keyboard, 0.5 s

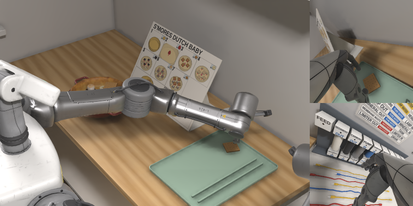R 438 927 849, 0 100 0, 97 0 24, 104, tips 9 -10 133, 25 112 135, 7 113 135, -11 113 131. L 263 1100 1377, -2 100 0, 20 0 -98, 36, tips 13 -15 126, 16 -87 128, 7 -47 81, -11 -44 71. Base. Camera 1163, -1 57 82, 100 1 0

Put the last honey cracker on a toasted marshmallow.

R> a1 w1 L> d1 f16 x1
